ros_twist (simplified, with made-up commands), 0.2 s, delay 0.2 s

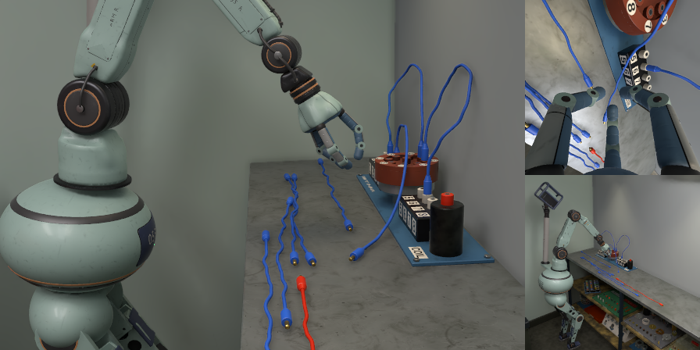R 502 -94 145, 50 -10 -86, 55 -73 40, 25, tips 0 -21 147, 18 10 146, -18 10 147. Base. Camera 331 -1282 432, 0 97 -25, 100 -1 -5

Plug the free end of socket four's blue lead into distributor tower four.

twist: {linear: {x: 0.007, y: -0.202, z: -0.046}, angular: {x: -0.14, y: 0.81, z: 0.41}}
gripper: {position: 0.026}
thumb: {thumb_x: 0.000, thumb_y: 0.000, thumb_z: 0.000}
index: {index_x: 0.000, index_y: 0.000, index_z: 0.000}
middle: {middle_x: 0.000, middle_y: 0.000, middle_z: 0.000}
cmd_vel: {linear: {x: 0.000, y: 0.000}, angular: {z: 0.00}}
